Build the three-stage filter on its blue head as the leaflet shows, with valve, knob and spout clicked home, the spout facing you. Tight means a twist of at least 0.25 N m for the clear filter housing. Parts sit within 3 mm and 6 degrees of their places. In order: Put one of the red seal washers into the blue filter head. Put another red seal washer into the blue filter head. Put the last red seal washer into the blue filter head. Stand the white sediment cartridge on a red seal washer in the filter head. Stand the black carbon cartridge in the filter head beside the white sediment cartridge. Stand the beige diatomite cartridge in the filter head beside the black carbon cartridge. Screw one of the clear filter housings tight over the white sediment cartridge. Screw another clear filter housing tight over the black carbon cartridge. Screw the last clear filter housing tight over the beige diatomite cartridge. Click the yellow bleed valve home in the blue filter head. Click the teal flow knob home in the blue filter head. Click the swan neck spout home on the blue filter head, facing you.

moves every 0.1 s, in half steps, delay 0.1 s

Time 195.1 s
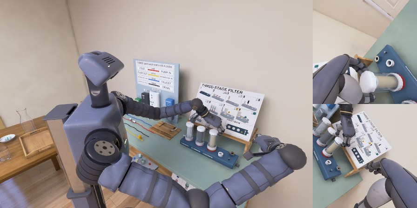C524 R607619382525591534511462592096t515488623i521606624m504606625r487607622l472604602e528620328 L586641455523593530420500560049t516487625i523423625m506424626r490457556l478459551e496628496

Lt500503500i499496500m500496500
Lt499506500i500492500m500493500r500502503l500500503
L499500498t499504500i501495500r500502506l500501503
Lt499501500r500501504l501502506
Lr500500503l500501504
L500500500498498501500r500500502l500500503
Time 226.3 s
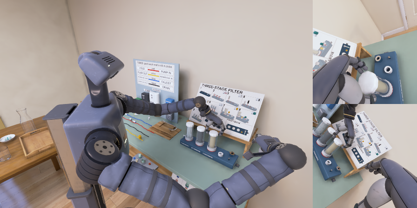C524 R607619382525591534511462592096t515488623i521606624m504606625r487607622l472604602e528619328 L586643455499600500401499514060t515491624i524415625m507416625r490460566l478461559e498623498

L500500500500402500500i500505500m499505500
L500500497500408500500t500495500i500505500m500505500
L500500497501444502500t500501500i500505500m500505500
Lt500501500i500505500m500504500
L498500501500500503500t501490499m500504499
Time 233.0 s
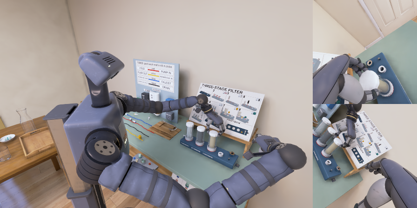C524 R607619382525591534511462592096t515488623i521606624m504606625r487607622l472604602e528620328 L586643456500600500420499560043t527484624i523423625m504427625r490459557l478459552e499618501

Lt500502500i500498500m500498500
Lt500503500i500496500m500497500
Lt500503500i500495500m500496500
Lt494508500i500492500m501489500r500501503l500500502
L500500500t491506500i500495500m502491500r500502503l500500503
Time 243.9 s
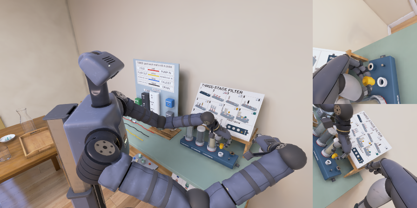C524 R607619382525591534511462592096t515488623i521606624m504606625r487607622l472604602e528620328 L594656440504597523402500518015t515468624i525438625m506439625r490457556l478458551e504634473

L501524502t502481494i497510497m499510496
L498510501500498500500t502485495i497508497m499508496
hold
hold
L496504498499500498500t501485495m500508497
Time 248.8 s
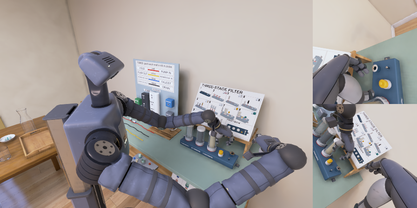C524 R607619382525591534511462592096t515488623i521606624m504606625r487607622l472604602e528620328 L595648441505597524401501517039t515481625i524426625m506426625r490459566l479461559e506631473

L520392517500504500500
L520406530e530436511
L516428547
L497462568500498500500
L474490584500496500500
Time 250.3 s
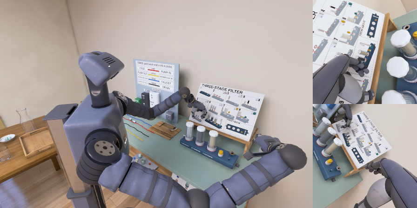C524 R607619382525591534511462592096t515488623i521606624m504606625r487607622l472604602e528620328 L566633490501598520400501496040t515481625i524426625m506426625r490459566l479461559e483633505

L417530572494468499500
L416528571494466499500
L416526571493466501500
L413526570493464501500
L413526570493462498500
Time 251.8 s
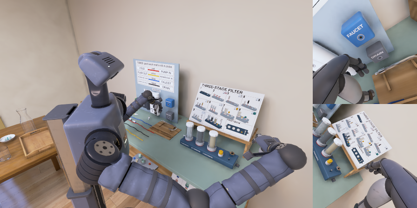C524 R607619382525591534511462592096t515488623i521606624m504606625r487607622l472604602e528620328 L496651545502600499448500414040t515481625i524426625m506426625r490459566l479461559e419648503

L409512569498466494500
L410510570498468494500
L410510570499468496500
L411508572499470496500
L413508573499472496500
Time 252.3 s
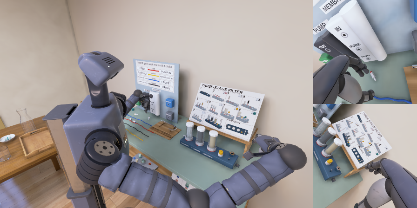C524 R607619382525591534511462592096t515488623i521606624m504606625r487607622l472604602e528620328 L472654564508600498477500403040t515481625i524426625m506426625r490459566l479461559e412650496

L416508578499474496500
L419510581501474494500e490484513
L422510584502476496500
L427512587502478496500
L435516591502478496500
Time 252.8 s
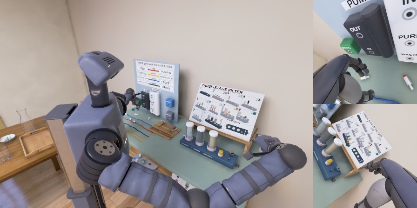C524 R607619382525591534511462592096t515488623i521606624m504606625r487607622l472604602e528620328 L450656585513599499501499400040t515481625i524426625m506426625r490459566l479461559e410647498

L442520596502478496500
L450524599502480499500
L460528601502480499500
L467532601503480497500
L474538597503482497500
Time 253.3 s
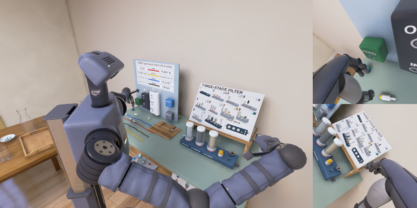C524 R607619382525591534511462592096t515488623i521606624m504606625r487607622l472604602e528620328 L435662610516599502520499402040t515481625i524426625m506426625r490459566l479461559e414639510

L483536574503486497500
L493530545503490500500
L498518520503494500500
hold
hold
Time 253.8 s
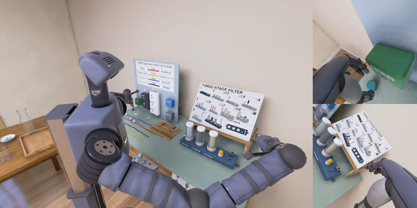C524 R607619382525591534511462592096t515488623i521606624m504606625r487607622l472604602e528620328 L430671626518598505531499405040t515481625i524426625m506426625r490459566l479461559e421629521

hold
hold
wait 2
L503500500
hold
hold
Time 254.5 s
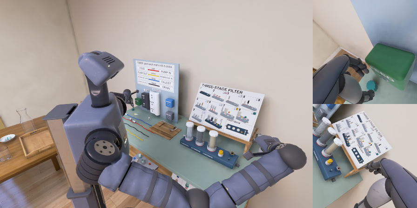C524 R607619382525591534511462592096t515488623i521606624m504606625r487607622l472604602e528620328 L431671627518598505531500405040t515481625i524426625m506426625r490459566l479461559e422629521

hold
L497506500500502500500
L496516498
L497528497501502502500
L499532498
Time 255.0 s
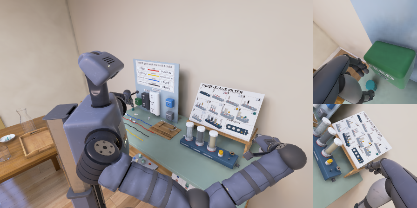C524 R607619382525591534511462592096t515488623i521606624m504606625r487607622l472604602e528620328 L430673626518598505530500405040t515481625i524426625m506426625r490459566l479461559e422629520

L499530498500502500500
L499520498
L499510498
hold
L502500499
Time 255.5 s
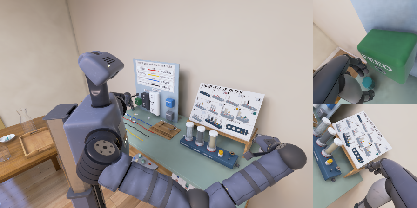C524 R607619382525591534511462592096t515488623i521606624m504606625r487607622l472604602e528620328 L430678626518598505529500404040t515481625i524426625m506426625r490459566l479461559e422630520

Lt500494500i500504500m500504500
L500500500t500486500i500511500m500512500
Li500511500m500512500
Lt500498499i500506500m500505500
Lt501493497i499502499m500502498r500500499
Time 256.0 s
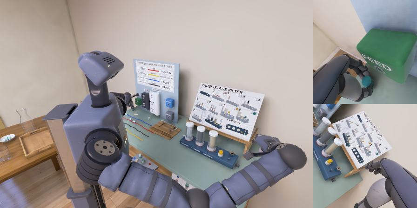C524 R607619382525591534511462592096t515488623i521606624m504606625r487607622l472604602e528620328 L430678626518598505529500404022t515472625i524435626m506435626r490459566l479461559e422630520

Lt502482494i498505498m500505497r500500497l500500498
Lt503473491i498509497m500509496l501500497
Lt502476492i498511497m499510496r500500497
Lt502477492i498512496m499512495r500500497l501499498
Li498513496l500500498
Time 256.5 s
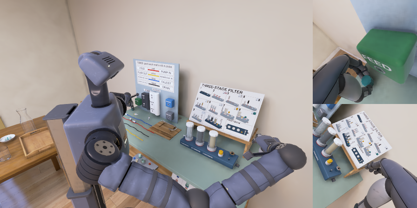C524 R607619382525591534511462592096t515488623i521606624m504606625r487607622l472604602e528620328 L430678626518598505529500404020t515469624i524434625m506434625r490459563l479461556e422630520

Lr500500497l500500498
Lm500511496r500500497l500500498
hold
Lr500499497l500499498
hold
hold
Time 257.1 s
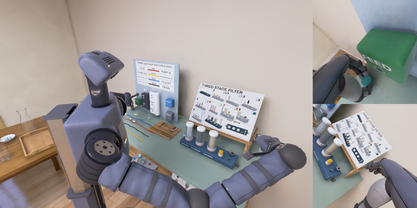C524 R607619382525591534511462592096t515488623i521606624m504606625r487607622l472604602e528620328 L430678626518598505529500404020t515469624i523434625m505435625r490459559l479460553e422630520

Lt501477492r499499499l500499498
hold
hold
L504490489500504500500r500499499
L510480478500508500500
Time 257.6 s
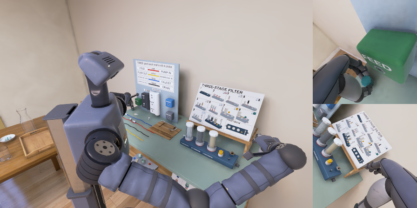C524 R607619382525591534511462592096t515488623i521606624m504606625r487607622l472604602e528620328 L430678626518598505529500404020t515469624i523435625m505435625r490458557l478458551e422630520

L519474461500514500500
L529470444500520500500
L541468427500526500500e466542450
L550468414500530500500e464540447
L554470405500530500500
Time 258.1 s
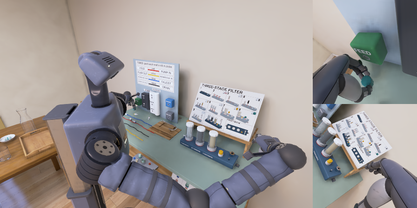C524 R607619382525591534511462592096t515488623i521606624m504606625r487607622l472604602e528620328 L438671612518598503512501401020t515469624i523435625m505435625r490457556l478458551e416639511

L555472404497530500500
L558472407497532500500
L558472407497532500500
L560474406499532498500
L561474407499530498500
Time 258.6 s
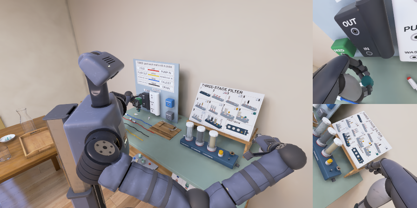C524 R607619382525591534511462592096t515488623i521606624m504606625r487607622l472604602e528620328 L453663587517598498485500401020t515469624i523435625m505435625r490457556l478458551e410647498

L562474409498530501500
L562474409498532501500
L564476408499532498500
L565476409499530498500
L566476411497530500500
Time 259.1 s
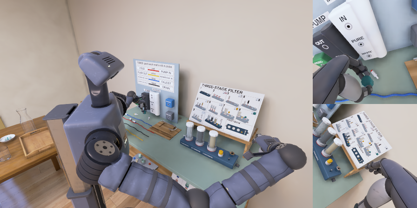C524 R607619382525591534511462592096t515488623i521606624m504606625r487607622l472604602e528620328 L469657563516599493458501409020t515469624i523435625m505435625r490457556l478458551e408651491

L568474409497532500500t500477492
L569474411499532498500
L569474414500530500500
L569474414500530500500
L569476414498530501500
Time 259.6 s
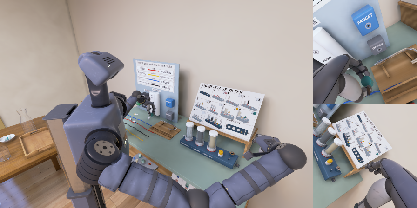C524 R607619382525591534511462592096t515488623i521606624m504606625r487607622l472604602e528620328 L487650539513599489435500424020t513470624i523435625m505434625r490457556l478458551e410652492

L570476415497530500500
L573474416499530498500
L574474417500528500500t503477492i499511497
L573474418500528500500
L574474420500528500500
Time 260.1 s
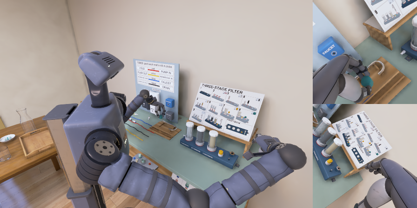C524 R607619382525591534511462592096t515488623i521606624m504606625r487607622l472604602e528620328 L505644516509599487417500444020t513470624i524435625m505434625r490457556l478458551e420650500

L577474420499528498500
L578474422499526498500
L578476422499524498500
L581476422499524498500t504477492
L582476424499524498500
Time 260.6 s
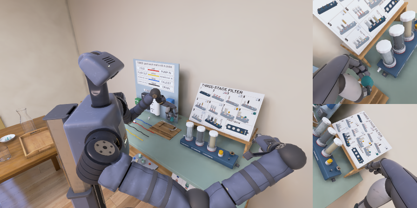C524 R607619382525591534511462592096t515488623i521606624m504606625r487607622l472604602e528620328 L525637495505599485406500466020t513470624i524435625m505434625r490457556l478458551e440644511

L583476425499522498500
L585478424499522498500
L585480424499520498500
L585482424499518498500
L588484424499518498500
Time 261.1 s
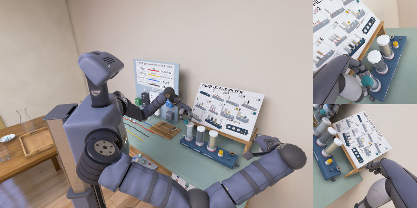C524 R607619382525591534511462592096t515488623i521606624m504606625r487607622l472604602e528620328 L547632475502599485401499485020t514470624i524435625m505434625r490457556l478458551e468638510

L589486426499516498500
L589490426499514498500
L589496426499514498500
L590502427499512498500
L592508429500510497500
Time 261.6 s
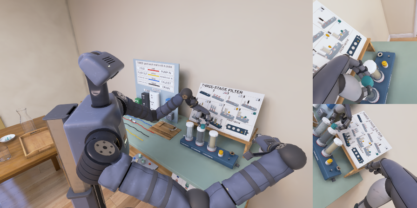C524 R607619382525591534511462592096t515488623i521606624m504606625r487607622l472604602e528620328 L570629456499599484400499499020t514470624i524435625m505434625r490457556l478458551e491633497

L590516430500508497500
L587526433499508498500
L582542436499508498500
L579558442
L567578452499504498500
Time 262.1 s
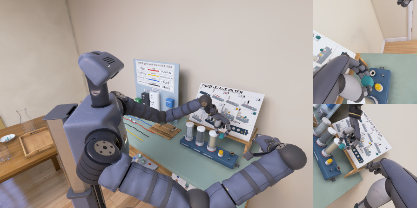C524 R607619382525591534511462592096t515488623i521606624m504606625r487607622l472604602e528620328 L593637438498599485400499507020t514470624i524435625m505434625r490457556l478458551e506628480

L554590462
L535600473499502498500
L523598484
L511578491
L503550497t504477492i498512496
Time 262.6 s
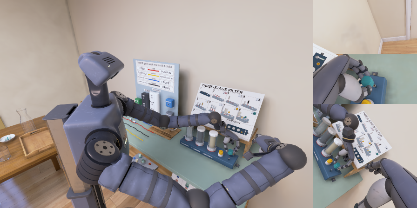C524 R607619382525591534511462592096t515488623i521606624m504606625r487607622l472604602e528620328 L603660431497599484400499509020t514470624i524435625m505434625r490457556l478458551e508630469

L500522500
hold
hold
L500500500
L500502500
L497506500497500500500
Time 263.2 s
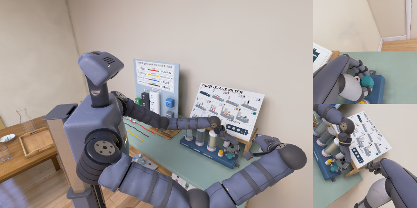C524 R607619382525591534511462592096t515488623i521606624m504606625r487607622l472604602e528620328 L604664430498599484400499509020t515470624i524435625m505435625r490457556l478458551e507632468

L494510499496500501500
L494514499
L497516500
L500518500
L500518500
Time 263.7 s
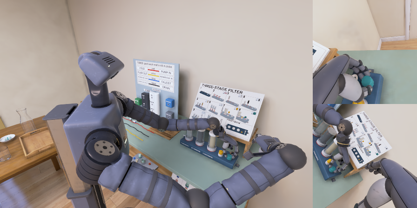C524 R607619382525591534511462592096t515488623i521606624m504606625r487607622l472604602e528620328 L603667430497598482400499508020t515470624i524435625m505435625r490457556l478458551e505633468

hold
hold
hold
hold
hold
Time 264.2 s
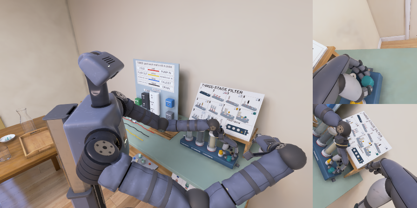C524 R607619382525591534511462592096t515488623i521606624m504606625r487607622l472604602e528620328 L603669430498598482400499509020t515470624i524435625m505435625r490457556l478458551e505634468

L500508500t503469487i498516494m500514494
L497516500t504467486i497517494m500515494
L496522498
L496528498i497517494
L496534498
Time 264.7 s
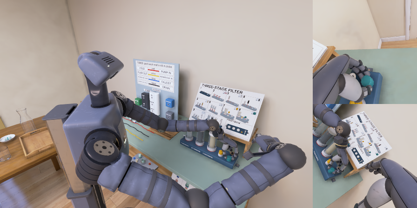C524 R607619382525591534511462592096t515488623i521606624m504606625r487607622l472604602e528620328 L603670430499598482400500508019t514469624i523436625m506435625r490457556l478458551e505634468

L496538498t505466484i498516494m500515493
L496538498
hold
L496536498
L496534498
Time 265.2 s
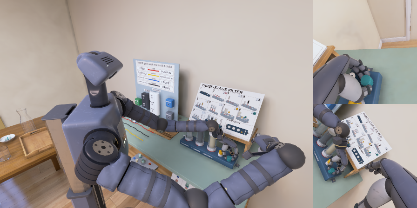C524 R606619382525591534511462592096t515488623i521606624m504606625r487607622l472604602e528620328 L603671430500598482400501508019t515469623i524435625m506435624r490457556l478458551e505635468

L497524500
L498514501
L500504500
L501496502
L501494502
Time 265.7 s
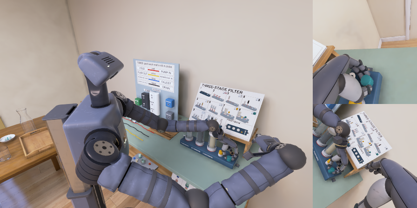C524 R607619382525591534511462592096t515488623i521606624m504606625r487607622l472604602e528620328 L603670430498598482400500509019t515469623i524435625m506435624r490457556l478458551e505634468

hold
hold
hold
Lt503474490i498512496m500512495
L500502500t501491498i499504499m500504499
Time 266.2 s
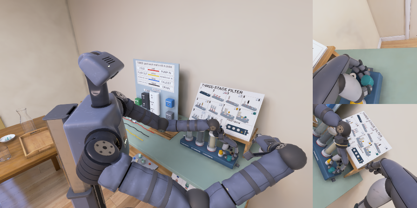C524 R607619382525591534511462592096t515488623i521606624m504606625r487607622l472604602e528620328 L603669430497598482400499509019t515469623i524435625m506435624r490457556l478458551e505634468

Lt500501500i500499500m500499500
Lt500502500i500498500m500498500
Lt500502500i500497500m500497500
Lt500503500i500496500m500496500
Lt500506500i500495500m500495500r500500503l500501504
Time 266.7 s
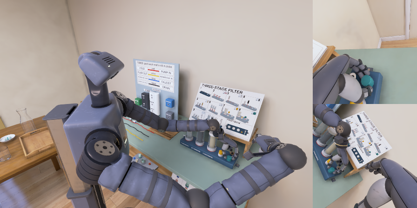C524 R607619382525591534511462592096t515488623i521606624m504606625r487607622l472604602e528620328 L603670430497598482400499509025t515472624i524432625m506432624r490457556l478458551e505634468

Li500497500m500497500r500501504l500501503
Li500499501m500499501r500502507l501502506
L500498500r500501504l500501503
L500486500r500499503
L500472500r500500502l500500502
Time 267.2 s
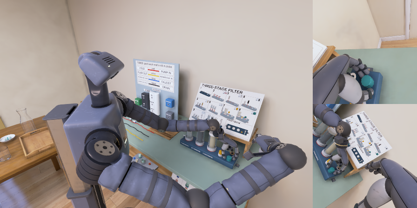C524 R607619382525591534511462592096t515488623i521606624m504606625r487607622l472604602e528620328 L603670430497598482400499509034t515478624i524428626m506428625r490459562l478460556e505634468

L500466500
L500470500
L500480500t500500501r500500502l501500502
Lr500500502
hold
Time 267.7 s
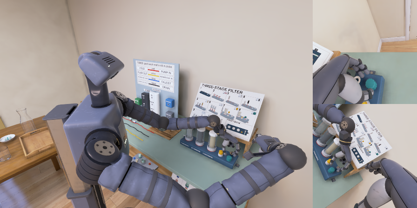C524 R607619382525591534511462592096t515488623i521606624m504606625r487607622l472604602e528620328 L603663430498598482400499508034t515478624i524429626m506428625r490459565l479461559e506632469

Lr500501501
L500500500502502499500t500495500i499506500m500504500
L500500500504504499500t500494500i499507500m500505500
L499500498507506496500t500494500m500505500
L500502497512512495500t500498500m500501500
L500504497518516493500t501491498i500505499m500504499r500500499l500500499
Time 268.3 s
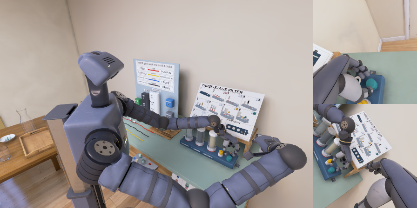C524 R607619382525591534511462592096t515488623i521606624m504606625r487607622l472604602e528620328 L603663430498599485401500511024t515473625i523435626m506433625r490460566l479461559e506632469

L500504497521520490500t500499500i501500500m500502500l500501500
L499506496519520489500
L497506497515516490500i500498500l500500501
L497506497510510494500
hold
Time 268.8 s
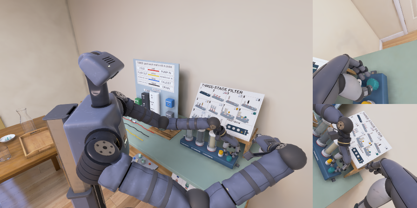C524 R607619382525591534511462592096t515488623i521606624m504606625r487607622l472604602e528620328 L603664430505600501404505527019t515470625i524436626m506435625r490460566l479461559e506632470

L500500500502502499500
Lr500500501
Lt500493500i500505500m500505500
hold
Li500505500m500505500
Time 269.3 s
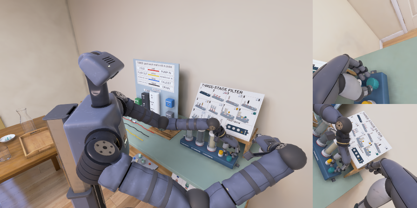C524 R607619382525591534511462592096t515488623i521606624m504606625r487607622l472604602e528620328 L603665430507600504405505530015t515468625i524438626m506438625r490460566l479461560e506632470

Lt500496500i500505500m500505500
Lt501489496i499505498m500505498r500500499l500500499
Lt500499500i500502500m500502500
Lt500501500
hold
